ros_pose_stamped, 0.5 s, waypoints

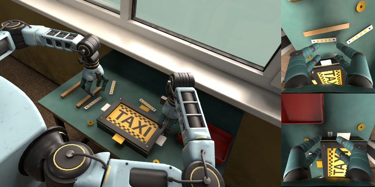R 466 -311 99, 1 -1 -100, -100 -1 -1, 40, tips 19 -28 131, 19 28 131, -19 28 131, -19 -28 131. L 434 41 93, 1 -5 -100, 98 -19 2, 40, tips 19 28 131, 19 -28 131, -19 -28 131, -19 28 131. Base. Camera -11 -420 731, 62 32 -72, 55 -83 10
right_pose: {position: {x: 0.4662, y: -0.3115, z: 0.0993}, orientation: {x: -0.710, y: 0.704, z: -0.007, w: 0.003}}
right_gripper: {position: 0.0401}
right_thumb: {thumb_x: 0.0187, thumb_y: -0.0284, thumb_z: 0.1311}
right_index: {index_x: 0.0186, index_y: 0.0280, index_z: 0.1309}
right_middle: {middle_x: -0.0186, middle_y: 0.0282, middle_z: 0.1312}
right_ring: {ring_x: -0.0186, ring_y: -0.0278, ring_z: 0.1313}
left_pose: {position: {x: 0.4337, y: 0.0413, z: 0.0926}, orientation: {x: 0.771, y: 0.636, z: -0.011, w: 0.021}}
left_gripper: {position: 0.0397}
left_thumb: {thumb_x: 0.0188, thumb_y: 0.0279, thumb_z: 0.1311}
left_index: {index_x: 0.0186, index_y: -0.0280, index_z: 0.1310}
left_middle: {middle_x: -0.0186, middle_y: -0.0280, middle_z: 0.1311}
left_ring: {ring_x: -0.0186, ring_y: 0.0278, ring_z: 0.1310}
base: {forward: 0.0000, left: 0.0000, turn_left: 0.000}

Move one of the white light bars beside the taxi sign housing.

right_pose: {position: {x: 0.4129, y: -0.3354, z: 0.0988}, orientation: {x: -0.710, y: 0.704, z: 0.000, w: -0.002}}
right_gripper: {position: 0.0404}
right_index: {index_x: 0.0186, index_y: 0.0288, index_z: 0.1308}
right_middle: {middle_x: -0.0186, middle_y: 0.0282, middle_z: 0.1311}
right_ring: {ring_x: -0.0186, ring_y: -0.0273, ring_z: 0.1306}
left_pose: {position: {x: 0.4159, y: 0.0278, z: 0.0551}, orientation: {x: 0.740, y: 0.672, z: -0.020, w: 0.021}}
left_gripper: {position: 0.0401}
left_thumb: {thumb_x: 0.0188, thumb_y: 0.0286, thumb_z: 0.1310}
left_index: {index_x: 0.0186, index_y: -0.0284, index_z: 0.1309}
left_middle: {middle_x: -0.0186, middle_y: -0.0281, middle_z: 0.1310}
left_ring: {ring_x: -0.0186, ring_y: 0.0281, ring_z: 0.1311}
